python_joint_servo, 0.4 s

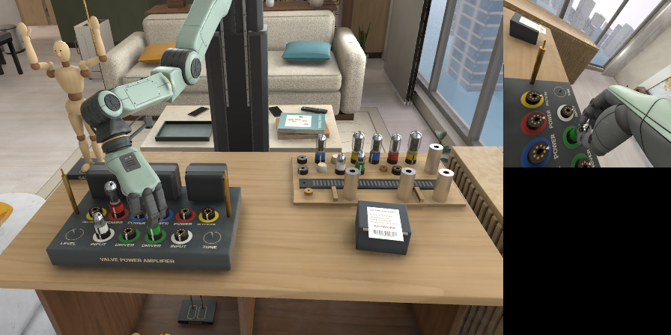R joints 18 51 47 31 -78 -61, 813 -119 130, 2 -2 -100, 75 66 0, 16, tips 20 38 148, 31 73 149, 8 73 149, -13 52 68. Torso joints 660. Base. Camera 1511 185 703, -84 -7 -53, -6 100 -4
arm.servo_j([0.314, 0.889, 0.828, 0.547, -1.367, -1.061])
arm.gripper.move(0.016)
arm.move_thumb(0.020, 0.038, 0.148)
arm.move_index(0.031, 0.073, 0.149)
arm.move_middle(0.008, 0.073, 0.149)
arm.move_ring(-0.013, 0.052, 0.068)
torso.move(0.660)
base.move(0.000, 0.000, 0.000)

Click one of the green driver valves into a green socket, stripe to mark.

arm.servo_j([0.312, 0.890, 0.823, 0.547, -1.361, -1.064])
arm.gripper.move(0.020)
arm.move_thumb(0.020, 0.036, 0.149)
arm.move_index(0.031, 0.076, 0.150)
arm.move_middle(0.008, 0.076, 0.150)
arm.move_ring(-0.013, 0.052, 0.067)
